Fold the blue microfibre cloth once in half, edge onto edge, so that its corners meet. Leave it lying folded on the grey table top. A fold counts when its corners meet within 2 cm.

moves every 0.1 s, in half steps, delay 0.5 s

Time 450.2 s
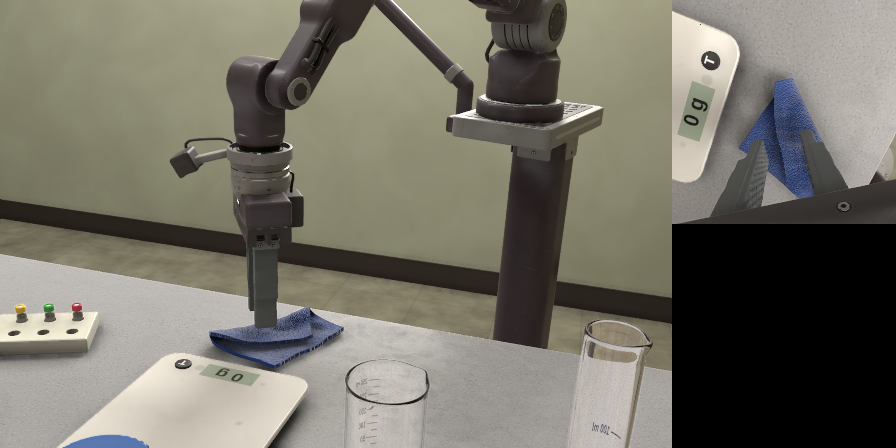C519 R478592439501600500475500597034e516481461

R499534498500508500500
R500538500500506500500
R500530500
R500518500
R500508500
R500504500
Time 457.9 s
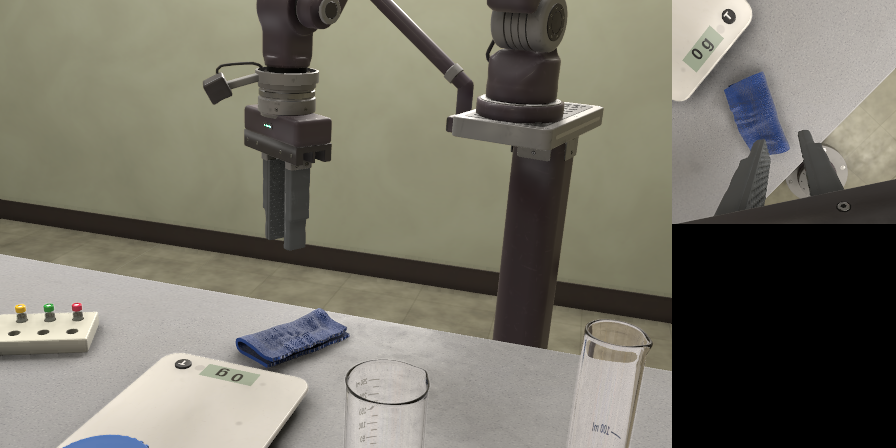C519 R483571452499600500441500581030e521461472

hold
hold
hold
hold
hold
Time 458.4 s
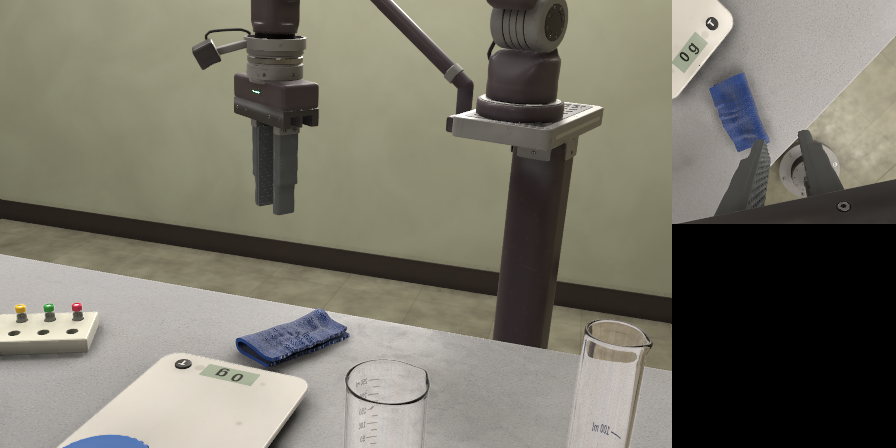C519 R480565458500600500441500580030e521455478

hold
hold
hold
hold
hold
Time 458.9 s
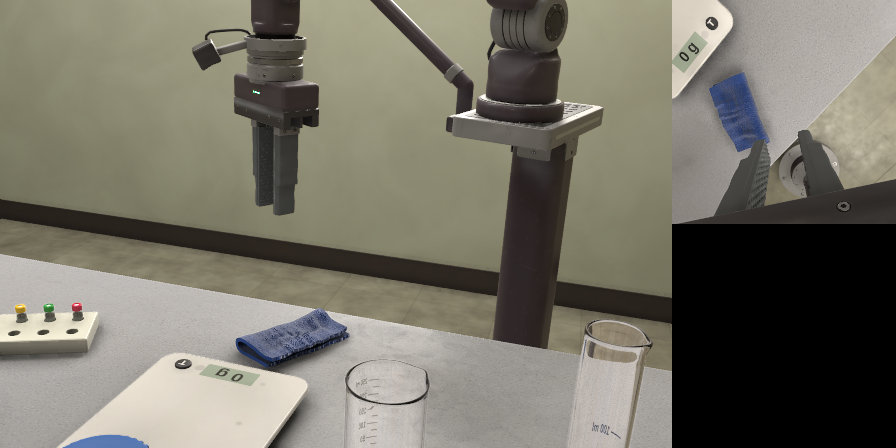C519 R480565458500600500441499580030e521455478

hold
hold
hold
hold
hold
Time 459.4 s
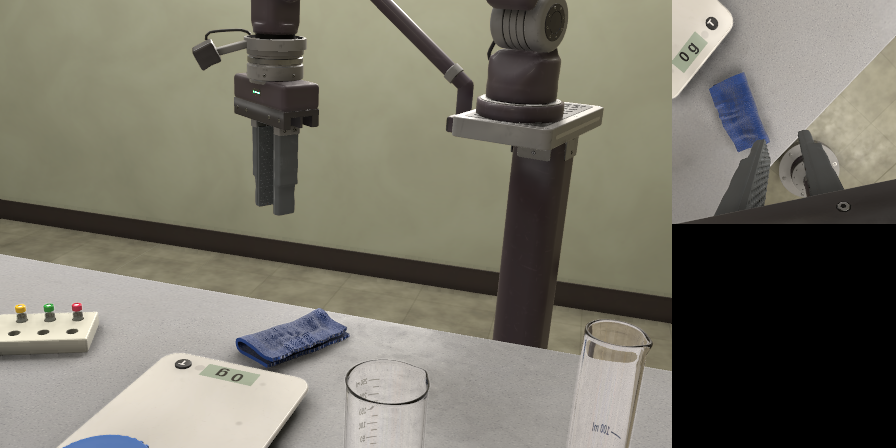C519 R480565458500600500441499580030e521455478

done
